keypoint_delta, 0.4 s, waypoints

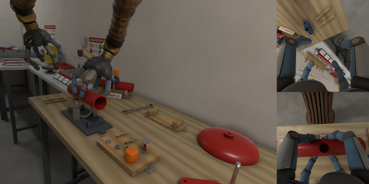R -207 240 687, -37 86 -35, -1 37 93, 72, tips 0 -47 177, 43 -7 177, -6 45 177, -43 11 176. L -482 150 926, 17 91 38, -55 41 -73, 111, tips 0 65 179, 64 0 179, 0 -65 179, -65 0 179. Base. Camera 1238, 3 29 96, 100 -9 0

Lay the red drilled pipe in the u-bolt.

R501536499498504515500494487t499529486i464528480m527463479r533467481 L500500500503498503498502497t500500500i501500500m500501499r500500500 B500500500
